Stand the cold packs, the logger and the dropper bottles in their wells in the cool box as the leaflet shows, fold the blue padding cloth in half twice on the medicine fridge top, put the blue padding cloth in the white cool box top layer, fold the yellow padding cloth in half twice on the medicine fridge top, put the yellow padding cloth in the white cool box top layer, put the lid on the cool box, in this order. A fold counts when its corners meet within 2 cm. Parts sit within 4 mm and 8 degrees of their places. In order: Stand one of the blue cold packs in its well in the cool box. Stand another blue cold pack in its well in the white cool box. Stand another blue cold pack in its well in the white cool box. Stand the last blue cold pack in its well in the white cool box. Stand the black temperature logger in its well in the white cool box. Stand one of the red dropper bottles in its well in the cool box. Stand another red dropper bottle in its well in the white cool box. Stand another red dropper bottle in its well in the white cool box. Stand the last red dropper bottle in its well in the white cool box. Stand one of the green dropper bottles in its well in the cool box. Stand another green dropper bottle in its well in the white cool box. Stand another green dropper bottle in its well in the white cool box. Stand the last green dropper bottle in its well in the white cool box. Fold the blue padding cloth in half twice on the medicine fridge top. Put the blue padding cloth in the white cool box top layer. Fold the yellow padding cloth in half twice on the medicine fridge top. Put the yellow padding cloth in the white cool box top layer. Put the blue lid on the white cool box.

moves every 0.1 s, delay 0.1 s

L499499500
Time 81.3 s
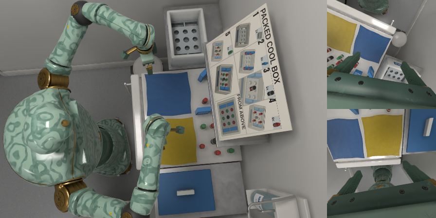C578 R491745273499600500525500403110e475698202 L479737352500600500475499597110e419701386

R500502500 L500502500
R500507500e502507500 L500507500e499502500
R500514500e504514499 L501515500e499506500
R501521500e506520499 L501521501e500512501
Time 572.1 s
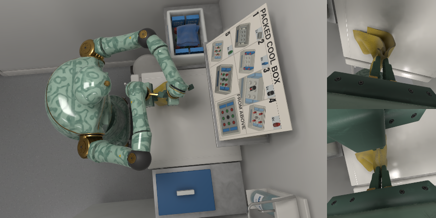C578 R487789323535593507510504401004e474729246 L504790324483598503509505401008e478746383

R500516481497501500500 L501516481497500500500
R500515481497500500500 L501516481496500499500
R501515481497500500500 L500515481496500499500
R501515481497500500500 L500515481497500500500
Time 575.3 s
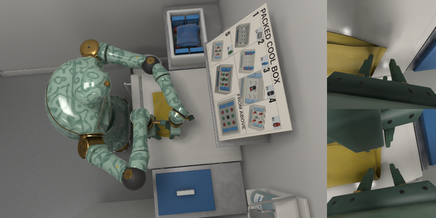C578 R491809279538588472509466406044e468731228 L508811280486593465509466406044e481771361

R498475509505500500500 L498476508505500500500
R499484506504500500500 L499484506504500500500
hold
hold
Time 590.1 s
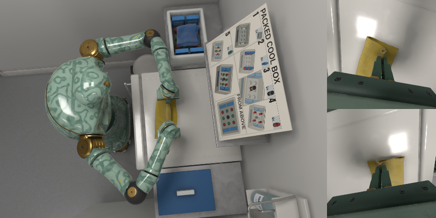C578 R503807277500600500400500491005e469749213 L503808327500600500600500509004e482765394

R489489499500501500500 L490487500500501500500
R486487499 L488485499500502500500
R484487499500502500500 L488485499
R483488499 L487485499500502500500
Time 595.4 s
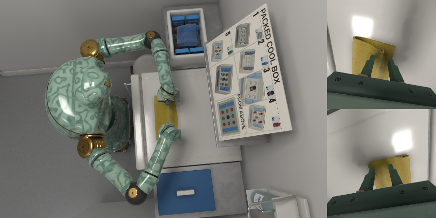C578 R506811276505600500400505498036e469751212 L506812325505600500600495503036e483767394

R499485500 L500485500
R500490500 L500490500
R500496500500500500503 L499495500500500500503
R499499500 L499499500
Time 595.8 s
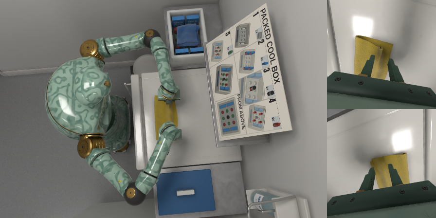C578 R507805276505600501400505498036e468749212 L506806325505600500600495503036e482763393

hold
hold
hold
R500504500500500501468 L499503500500500500493
R500508500 L500508500500500501500
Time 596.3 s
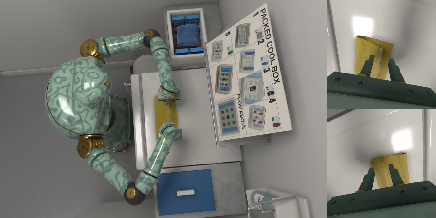C578 R507805276505600501400505497039e468749212 L506806325505600500600495503039e482763393

R500513501499500502500 L500513501500500502500
R501515501499500502500 L500516501501500502500
R501515501500500502500 L499516501501500502500
R500513501500500502500 L499514500500500502500
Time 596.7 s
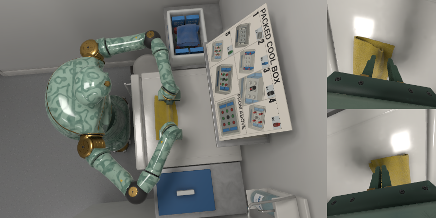C578 R507810276502600500400502497004e470751213 L506811326502600500600498503032e483766393

R500509501 L499510500
R500506501 L500506501500500501484
R499505500
R499506500 L500500500500500500473
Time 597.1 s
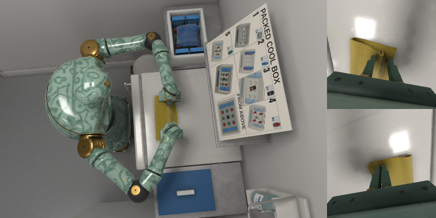C578 R507815277500600499400500497004e471753214 L506816326500600500600500503027e483769393

R499506500
R500505500500500501500
L499500500
R499501500
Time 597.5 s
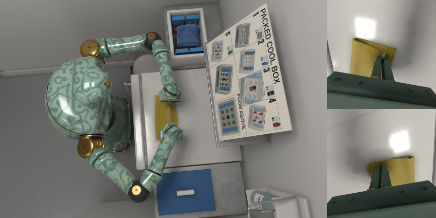C578 R507817276500600500400500498004e472754214 L506816326500600500600500503005e483769393

hold
hold
hold
L497498500500500497500
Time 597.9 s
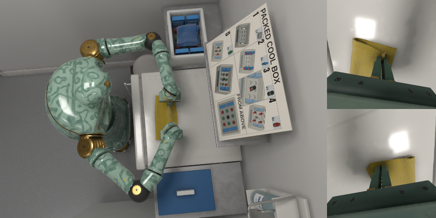C578 R507818276500600500400500498004e472755214 L506816326500600500600500503005e483769393

L495497500500500493500
L493496500500500489500
L492496501500500487500
R500500500 L493496501500500487500
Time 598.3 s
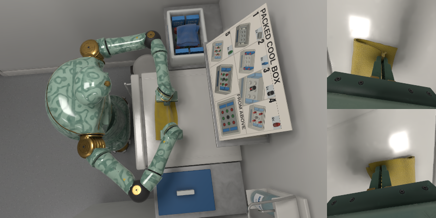C578 R507818276500600500400500498004e472755214 L504815326512599500599488503005e483769395

L495497500500501486500
L497497500500500486500
L497497501500500486500
L497497501500500487500
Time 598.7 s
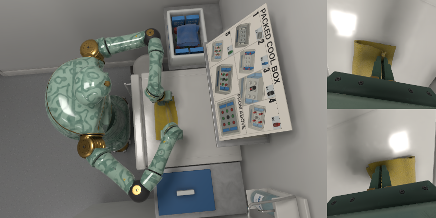C578 R507818276500600500400500498004e472755214 L502814326531595501595469502005e482767397

L497497500500500489500
L498498500500500492500
L498499500500500495500
L499499500500500497500
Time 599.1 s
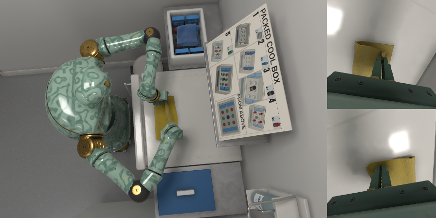C578 R507818276500600500400500498004e472755214 L501813326544590501590456502005e482765397

L499499500
hold
hold
R500496497500500499500
R500494494
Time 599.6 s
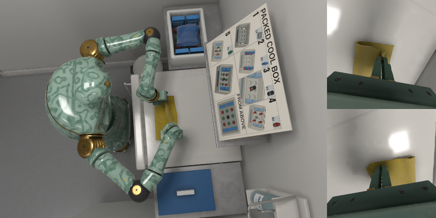C578 R507818276500600500400500498004e472755214 L501813326546589501589454502005e482765397

R501495488
R502498485
R503501486
R502503490
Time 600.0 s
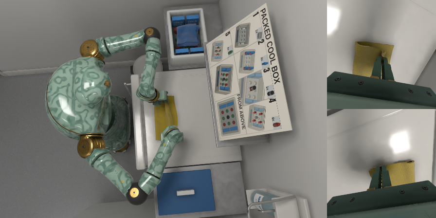C578 R508816272500600500400500498004e469754211 L501813326545589501589455502005e482765397

R501505495
R500505499
R499504500
R499503500
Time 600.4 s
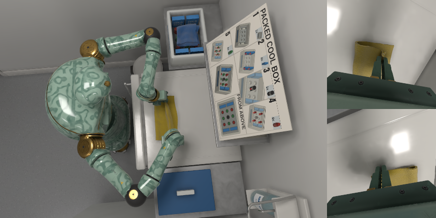C578 R509818269500600500400500498004e469755209 L501813326545589501589455502005e482765397

hold
hold
R502499501
R504500502
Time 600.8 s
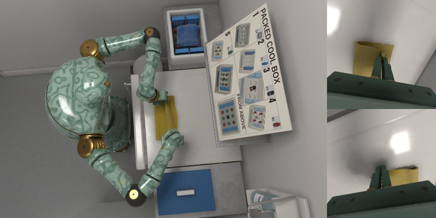C578 R509819269500600500400500498004e469756209 L501813326545589501589455502005e482765397

R505500502
R505500501
R504499501
R503500501
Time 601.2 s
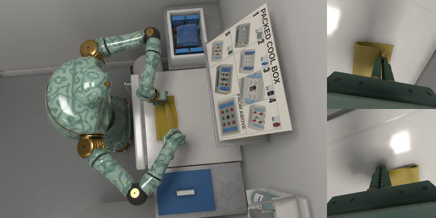C578 R511819270500600500400500498004e470756211 L501813326545589501589455502005e482765397

hold
hold
hold
L497496500500500502500
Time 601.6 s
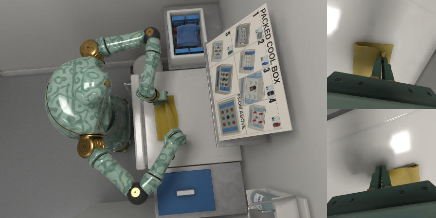C578 R512819270500600500400500498004e470756211 L501813326545589501589455502005e482765397

L494492500501500504500
L492487500501500506500
L490484500500500508500
L489483500500500510500
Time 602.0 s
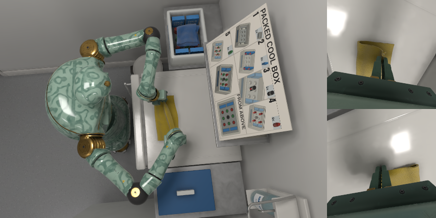C578 R512819270500600500400500498004e470756211 L499810326539592501592461502005e481763397

L489483500500500510500
L487483500500500509500
L485485500500500509500
L483487500500500509500
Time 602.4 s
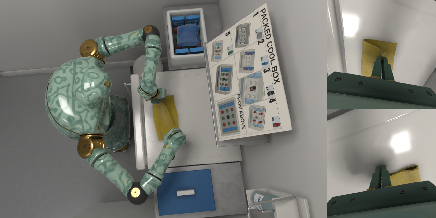C578 R512819270500600500400500498004e470756211 L494803326527596501596473502005e481760396

L482490500500500509500
L480495500501500509500
L480500500501499508500
L482504500500499507500
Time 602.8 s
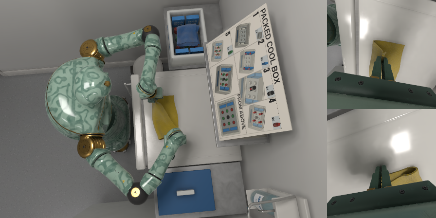C578 R512819270500600500400500498004e470756211 L486799326514599501599486502005e481759396

L485507500500500505500
L489506500500500504500
L493504500
L496502500
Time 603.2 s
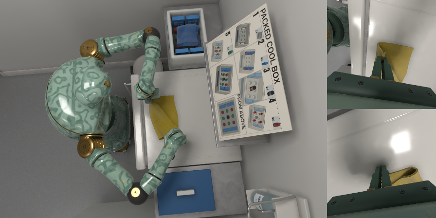C578 R512819270500600500400500498004e470756211 L481802325508600501600492503005e482761395

L499501500
L504502500500500498500
L508504500500500496500
L513506500500500492500
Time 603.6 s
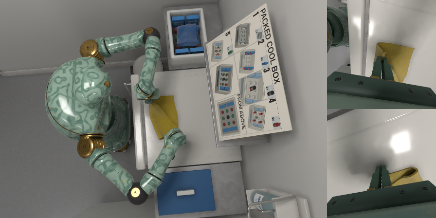C578 R512819270500600500400500498004e470756211 L481803325509600501600491503005e482762395

L516508500500501490500
L517510501500501488500
L516511501500500488500
L516511500499500488500
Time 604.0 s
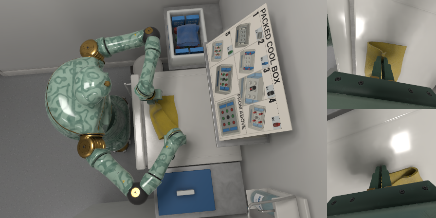C578 R512819270500600500400500498004e470756211 L488807326524597501597476502005e481762396

L516511500500500488500
L514510501500500489500
L511508500500500490500
L508506500500500493500
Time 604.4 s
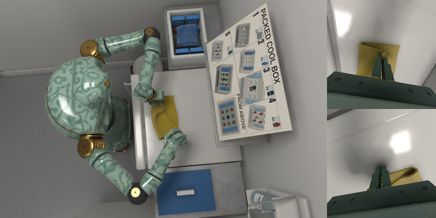C578 R512819270500600500400500498004e470756211 L494811326537593501593463502005e482763396

L505504500500500495500
L502502500e500505500
hold
hold
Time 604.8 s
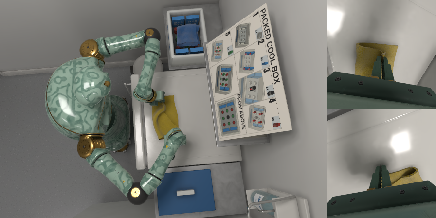C578 R512819270500600500400500498004e470756211 L497813326544590502590456502005e482765396

hold
R500499500 L504497500500500500533
L507495500
L508494500499501500500
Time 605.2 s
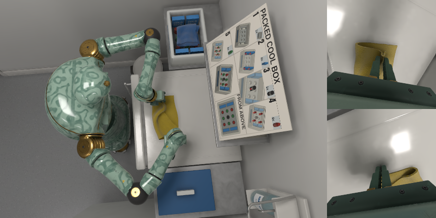C578 R512819270500600500400500498004e470755211 L498813326544590502590456502025e482765396

R499498500 L508493501
R499493500 L508491501500500503500
R499487499501500500516 L507488500500500508500
R497479500 L506485500500500513500
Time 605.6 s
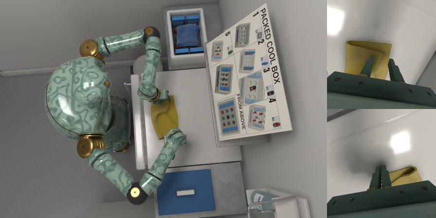C578 R512818270500600500400500498004e470755211 L501810326542591501591458502038e481764397

R496475501 L505484501500500516500
R496482502 L503489501500500511500
R498493501
hold
